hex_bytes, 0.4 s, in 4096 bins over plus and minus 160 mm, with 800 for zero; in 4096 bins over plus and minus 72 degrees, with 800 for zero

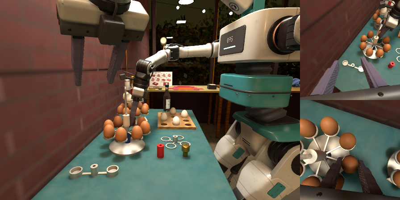R -92 250 703, -26 97 -1, -4 0 100, 43. L -123 23 351, -37 71 60, 85 0 53, 59. Base. Camera 339, 0 21 98, 100 1 0

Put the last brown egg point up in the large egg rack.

800800800800800800895800800800800800800896800800800
